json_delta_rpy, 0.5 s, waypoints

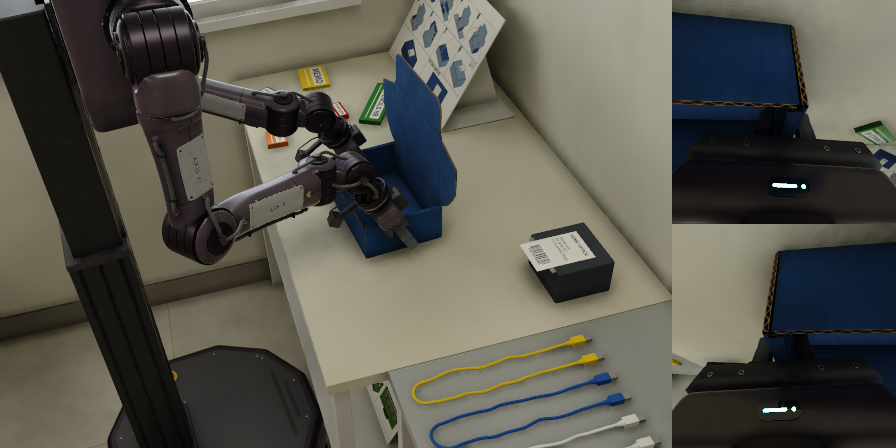R 467 -123 26, 47 -8 -88, 2 100 -8, 26. L 473 131 26, 47 6 -88, 0 100 7, 26. Base. Camera -5 -1249 1099, 21 74 -64, 94 -34 -8

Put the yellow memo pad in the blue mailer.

{"right": {"position": {"x": -9.1, "y": 4.3, "z": 54.4}, "rotation": {"roll": 4.2, "pitch": -0.3, "yaw": 0.2}}, "left": {"position": {"x": -12.3, "y": -6.5, "z": 54.1}, "rotation": {"roll": -4.1, "pitch": -0.2, "yaw": -0.5}}, "base": {"forward": 0.0, "left": 0.1, "turn_left": 0.0}}
